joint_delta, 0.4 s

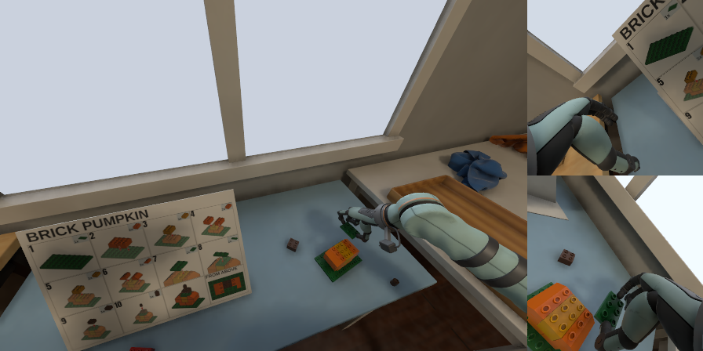R joints 29 65 -16 120 83 -78 36, 486 -266 103, 1 0 -100, 87 50 1, 27, tips 14 13 92, 14 66 92, 5 38 53. L joints -59 54 68 139 89 -76 59, 240 518 186, -1 0 -100, -87 -50 1, 60, tips 12 -3 104, 17 -76 105, 4 -76 105. Torso joints 181. Base. Head -1 28. Camera 191 -1 567, 77 -1 -64, -1 -100 0

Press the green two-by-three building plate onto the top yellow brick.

R443491496581435490578485t500516495i503483494m500500501 L500501499500499500501499t500500500m500499500 B500500500
